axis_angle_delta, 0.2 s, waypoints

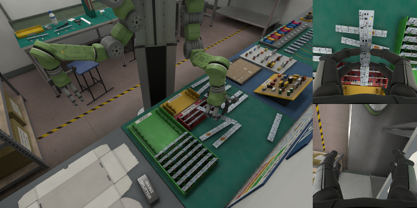R 277 -475 153, 0 0 -100, 67 74 0, 126, tips 18 -74 147, 18 74 147, -18 74 147, -18 -74 147. L 449 262 105, 21 16 -96, 63 -78 0, 19, tips 18 18 130, 18 -17 130, -18 -17 130, -18 18 131. Base. Camera 914 -38 736, -67 1 -74, 7 100 -4

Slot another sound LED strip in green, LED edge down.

right position: 0.0 0.0 0.0; rotation: 0.98 -0.18 0.02 0.1
left position: 2.5 -5.2 0.0; rotation: 0.38 -0.06 -0.92 20.3; gripper: 0.4; thumb: 0.0 -0.3 -0.2; index: 0.0 0.6 -0.3; middle: 0.0 0.7 -0.3; ring: 0.0 -0.8 -0.4
base: 0.0 0.0 0.0
